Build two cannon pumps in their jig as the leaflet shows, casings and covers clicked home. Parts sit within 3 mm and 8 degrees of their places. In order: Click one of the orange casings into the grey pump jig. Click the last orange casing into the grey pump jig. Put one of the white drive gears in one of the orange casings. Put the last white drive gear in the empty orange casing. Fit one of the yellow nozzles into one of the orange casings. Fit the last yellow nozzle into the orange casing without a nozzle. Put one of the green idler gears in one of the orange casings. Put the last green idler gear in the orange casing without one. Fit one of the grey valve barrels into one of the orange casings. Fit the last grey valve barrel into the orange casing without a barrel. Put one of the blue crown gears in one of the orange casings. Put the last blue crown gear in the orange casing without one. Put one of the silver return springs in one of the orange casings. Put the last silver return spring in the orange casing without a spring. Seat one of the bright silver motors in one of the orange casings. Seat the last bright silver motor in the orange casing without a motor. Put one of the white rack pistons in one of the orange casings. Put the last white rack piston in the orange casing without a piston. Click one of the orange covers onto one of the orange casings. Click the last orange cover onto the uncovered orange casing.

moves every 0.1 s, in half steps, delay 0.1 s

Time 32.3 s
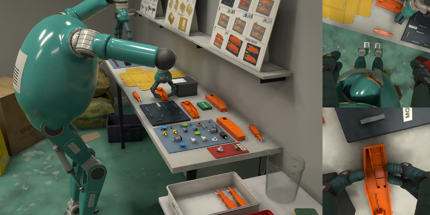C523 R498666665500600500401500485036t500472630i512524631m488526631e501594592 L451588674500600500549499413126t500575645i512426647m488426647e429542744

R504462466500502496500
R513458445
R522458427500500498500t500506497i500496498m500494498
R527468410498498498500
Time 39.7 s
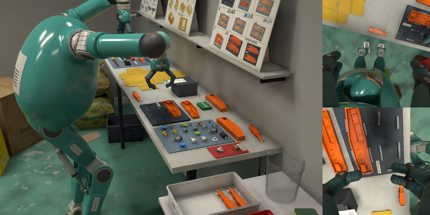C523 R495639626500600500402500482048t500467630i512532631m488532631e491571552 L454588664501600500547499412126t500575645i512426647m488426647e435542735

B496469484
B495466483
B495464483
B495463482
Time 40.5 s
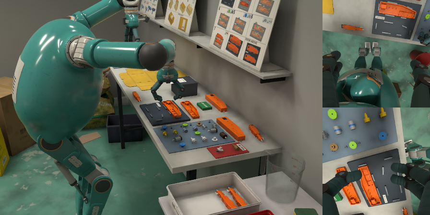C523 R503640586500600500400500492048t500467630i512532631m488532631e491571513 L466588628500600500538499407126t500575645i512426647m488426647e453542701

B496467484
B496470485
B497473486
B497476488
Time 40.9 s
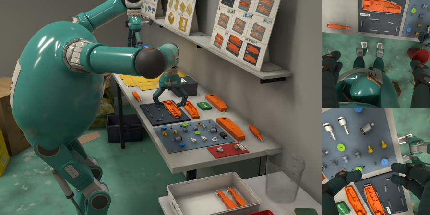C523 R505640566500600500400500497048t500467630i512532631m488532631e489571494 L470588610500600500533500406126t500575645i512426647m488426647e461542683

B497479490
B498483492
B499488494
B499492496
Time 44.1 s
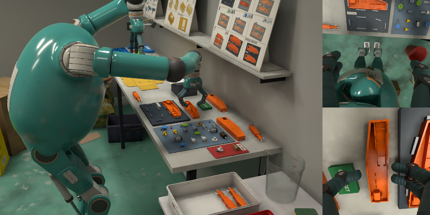C523 R532662624499600500403499475050t500466631i512533632m488533632e509594553 L473588596500600500529499404126t500575645i512426647m488426647e467542670

R498524502
R498514500
hold
hold
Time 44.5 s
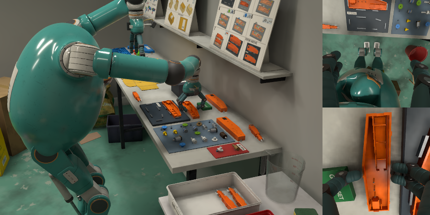C523 R532667624499600500403499474050t500466631i512533632m488533632e508597554 L473588596500600500529499404126t500575645i512426647m488426647e467542670

R500504500500500500500t500504499i500495499m500495499
R500506500t500505499
hold
Rt500498501m500499500
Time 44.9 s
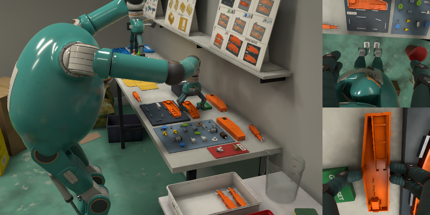C523 R532667624500600500403500474044t500468630i512530631m488530631e508597554 L473588596500600500529499404126t500575645i512426647m488426647e467542670

Rt500501500i500498499m500498499
Rt500502500i500497499m500497499
Rt500503499
R500502500
R500494500t500503499
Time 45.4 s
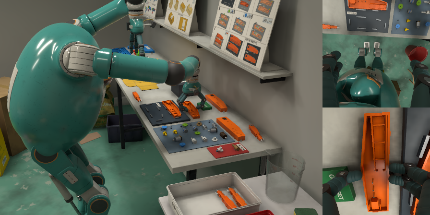C523 R532667624500600500403500474044t500468630i512528630m488529631e508597554 L473588596500600500529499404126t500575645i512426647m488426647e467542670

R496482498
R488466497
R474456494500500502500t500504499i500496499m500496499
R451452489500498502500i500496499m500496499e510474471
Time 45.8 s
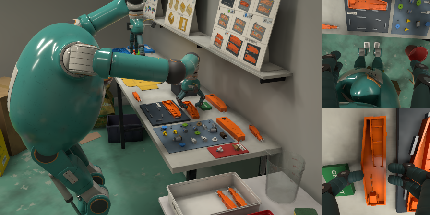C523 R530662624499600500403499474039t500470629i512527630m488527630e509596553 L473588596500600500529499404126t500575645i512426647m488426647e467542670

R447462487t500504501i500496501m500496501
R471482492t500504501i500496501m500496501
R492498498i500496501m500496501
Rt500503500i500495500m500495500
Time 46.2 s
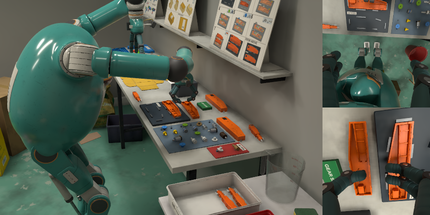C523 R522656621499600500404499473030t500475630i512522630m488522631e511592547 L473588596500600500529499404126t500575645i512426647m488426647e467542670

Rt500503500i500495500m500495500
Rt500504500i500495500m500495500
Rt500504500i500495500m500495500
R500500500t500504500i500495500m500495500
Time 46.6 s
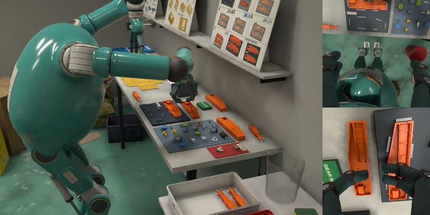C523 R522656622499600500404499473020t500479630i512516631m488516631e510592548 L473588596500600500529499404126t500575645i512426647m488426647e467542670

Rt500504500i500495500m500495500
Rt500504500i500495500m500495500
Rt500505500i500495500m500495500
Rt500505499i500495500m500495500
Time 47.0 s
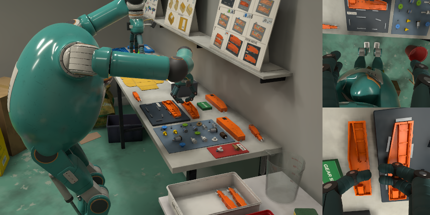C523 R522656622498600500404499473009t500484630i512510631m488511631e510592548 L473588596500600500529499404126t500575645i512426647m488426647e467542670

Rt500505499i500495500m500495500
Rt500505500i500496500m500496500
Rt500498500i500506500m500506500
R500498500500506498500t500488501i500516500m500516500
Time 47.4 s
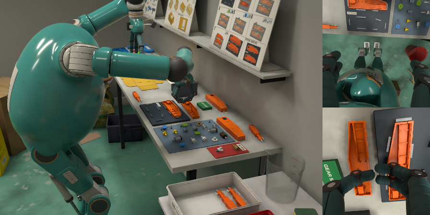C523 R522656622499600500404499473000t500490630i512505631m488506631e510592548 L473588596500600500529499404126t500575645i512426647m488426647e467542670

R502496502502514496500t500480500i500520500m500523500
R502492502504524496500t500478504i500527508m500527508
R504490502504532494500t500479512i500524514m500523514
R504490504504540492500t500473515i500524513m500523513
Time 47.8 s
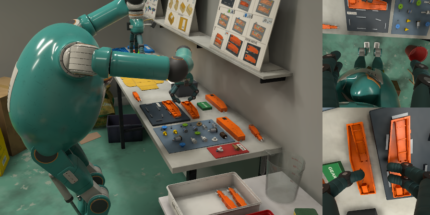C523 R522655622501600502401501486046t500468633i512531636m488532636e511592547 L473588596500600500529499404126t500575645i512426647m488426647e467542670

R504490506506546492500t500478510i500521508m500520508
R504490504506548492500m500513503
R504492504508548492500
R504494506508548492500i500502500
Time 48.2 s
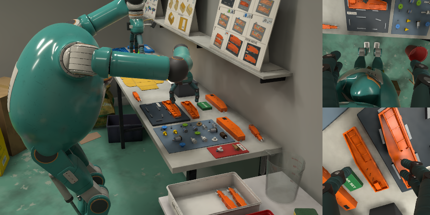C523 R523652623509600503402508520095t500443646i512555647m488555647e511591546 L473588596500600500529499404126t500575645i512426647m488426647e467542670

R504496506510548491500
R502498506510548493500
R504500504512548493500
R502500504512548491500
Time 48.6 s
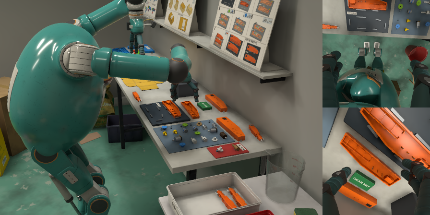C523 R524652624516599506417510555096t500443645i512556647m488556647e511593546 L473588596500600500529499404126t500575645i512426647m488426647e467542670

R502500504512548491500e500504500
R502504506514548493500
R502506506514548493500
R500508504514546493500
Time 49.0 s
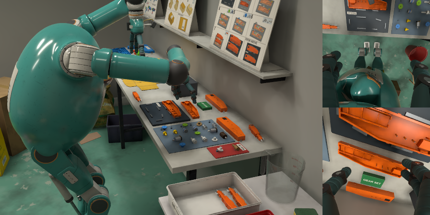C523 R525652625524597508443508582096t500443645i512556647m488556647e510594546 L473588596500600500529499404126t500575645i512426647m488426647e467543670

R498510504516544491500
R498512504516542491500
R500510504514536493500
R500508502510528495500
